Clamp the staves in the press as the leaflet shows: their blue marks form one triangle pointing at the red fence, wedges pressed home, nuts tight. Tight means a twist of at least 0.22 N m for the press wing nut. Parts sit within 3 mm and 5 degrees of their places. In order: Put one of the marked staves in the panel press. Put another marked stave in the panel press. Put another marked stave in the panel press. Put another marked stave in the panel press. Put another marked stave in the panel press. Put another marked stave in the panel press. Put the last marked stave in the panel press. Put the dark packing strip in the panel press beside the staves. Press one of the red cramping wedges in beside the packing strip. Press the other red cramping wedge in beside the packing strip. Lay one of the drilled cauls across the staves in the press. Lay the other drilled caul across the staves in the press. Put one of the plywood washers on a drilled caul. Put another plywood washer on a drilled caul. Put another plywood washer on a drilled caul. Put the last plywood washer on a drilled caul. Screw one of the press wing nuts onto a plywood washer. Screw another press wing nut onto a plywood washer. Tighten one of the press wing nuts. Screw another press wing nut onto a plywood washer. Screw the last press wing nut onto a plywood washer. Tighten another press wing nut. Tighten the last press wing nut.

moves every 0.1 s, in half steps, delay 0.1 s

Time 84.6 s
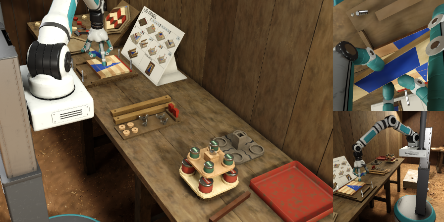C534 R421721700500600499579500561029t500477632i595469643m513518632r487518632l410471645e416609612

R455496531502518500500t500506496r499493497
R476498515502510500500
hold
hold
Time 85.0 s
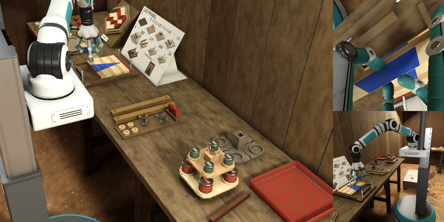C534 R413721706501600500586499551029t500477632i595469643m513518632r486518632l410471645e413613614

hold
R502516498502498502500
R502538498
R502562498502496502500
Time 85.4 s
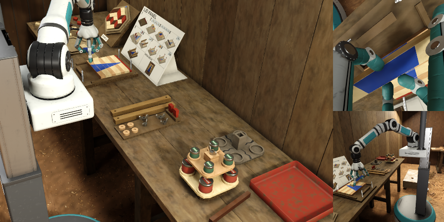C534 R413722706500600501586500551029t500476632i595469643m513518632r486517632l410470645e413614614

R502574500
R502572498502498502500
R502560498
R502540498
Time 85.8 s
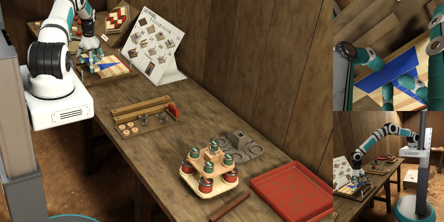C534 R413738706499600501585500553029t500476632i595469643m513518632r486517632l410470645e414623617

R502526498
R502516498
R504512499
hold
